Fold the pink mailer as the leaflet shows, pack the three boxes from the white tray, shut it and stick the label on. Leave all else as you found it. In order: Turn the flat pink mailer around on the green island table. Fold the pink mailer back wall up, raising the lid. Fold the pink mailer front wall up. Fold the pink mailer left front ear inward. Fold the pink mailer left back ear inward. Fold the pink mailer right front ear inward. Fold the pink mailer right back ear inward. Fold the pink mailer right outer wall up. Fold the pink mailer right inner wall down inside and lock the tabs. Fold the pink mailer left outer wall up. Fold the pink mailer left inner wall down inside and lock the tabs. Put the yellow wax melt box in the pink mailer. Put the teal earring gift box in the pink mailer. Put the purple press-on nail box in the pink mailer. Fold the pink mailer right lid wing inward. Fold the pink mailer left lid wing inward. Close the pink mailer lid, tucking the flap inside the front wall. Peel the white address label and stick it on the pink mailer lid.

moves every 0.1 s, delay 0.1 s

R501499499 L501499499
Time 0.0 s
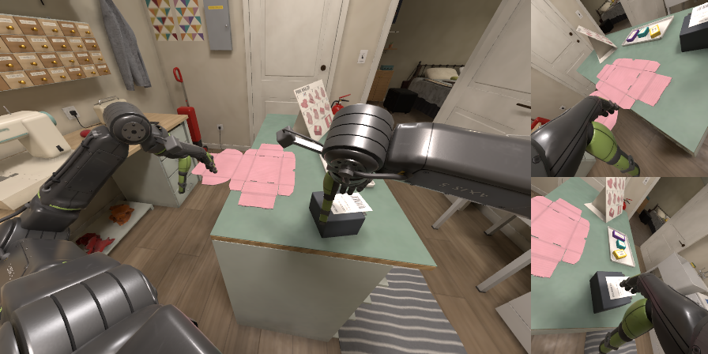C537 R539572320500600500555500583096t515488623i521606624m504606625r487607622l472604602e592530262 L451580353500600500445499417096t515512623i521394624m504394625r487393622l472396602e389576297 E533537

R501497499 L500497499
R501492499e499493501 L500492499e500494499
R500485499e499485501 L501484499e500486499
R500479499e499479501 L501478499e500480499
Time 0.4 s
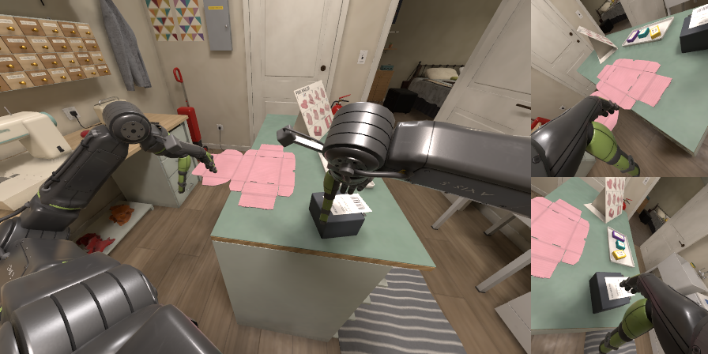C537 R539572320500600500555500583096t515488623i521606624m504606625r487607622l472604602e592530262 L451580353500600500445499417096t515512623i521394624m504394625r487393622l472396602e389576297 E533537

R500475498e498476500 L501474499e500477500
R501472498e498475500 L500472499e500476502
R501474499e498478500 L500475498e500478501
R500479499e499481501 L501479499e500481500
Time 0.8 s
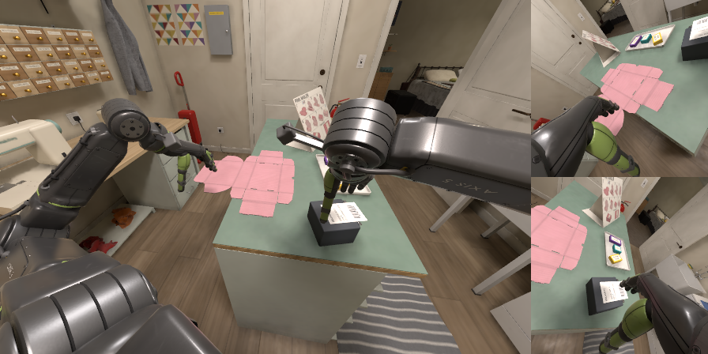C537 R539570320500600500555500583096t515488623i521606624m504606625r487607622l472604602e591529261 L451578353500600500445499417096t515512623i521394624m504394625r487393622l472396602e389575297 E533537

R500481499e499481501 L501480499e500482499
R500480499e499480501 L500479499e500481499
R501478499e499479501 L500478498e500480499
R500478498e499479501 L501478498e500480499
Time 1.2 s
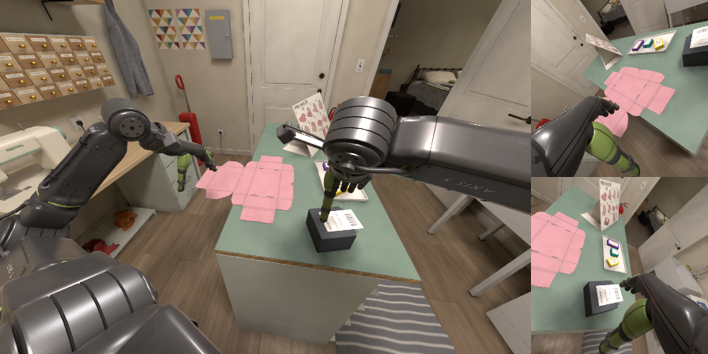C537 R539570320500600500555501583096t515488623i521606624m504606625r487607622l472604602e591531261 L451579353500600500445499417096t515512623i521394624m504394625r487393622l472396602e389576297 E533537

R500478498e499478501 L501477499e500479500
R500478498e499478501 L500477499e500479500
R501480498e499479501 L500479498e500481498
R501485498e500483502 L500485498e499484496
